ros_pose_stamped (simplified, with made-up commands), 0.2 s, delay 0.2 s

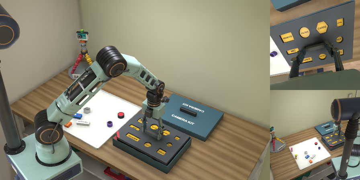R 523 -64 92, -3 1 -100, 25 -97 -2, 79. Base. Camera -359 -1008 1307, 51 62 -59, 77 -64 -1
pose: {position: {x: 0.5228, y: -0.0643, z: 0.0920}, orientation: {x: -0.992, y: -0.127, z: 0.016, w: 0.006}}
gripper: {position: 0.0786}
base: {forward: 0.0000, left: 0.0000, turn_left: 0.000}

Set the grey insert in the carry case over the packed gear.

pose: {position: {x: 0.5253, y: -0.0663, z: 0.0888}, orientation: {x: -0.992, y: -0.127, z: 0.014, w: 0.006}}
gripper: {position: 0.0682}
base: {forward: -0.0002, left: -0.0001, turn_left: 0.000}
